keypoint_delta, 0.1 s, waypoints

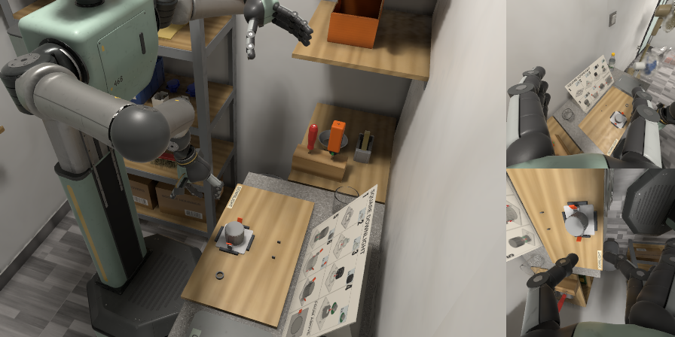R -114 893 838, 29 96 5, -92 26 30, 38, tips 0 -29 145, 23 103 129, 0 27 147, -23 98 133. L 73 484 960, 40 41 -82, -92 16 -36, 126, tips 0 76 145, 23 -74 147, 0 -74 147, -23 -74 147. Camera 1085, 1 69 73, 100 -2 0

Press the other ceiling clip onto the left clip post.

R497498500504499498495502500t500500500i500500500m500499500r500504496 L500500500501501499501500499
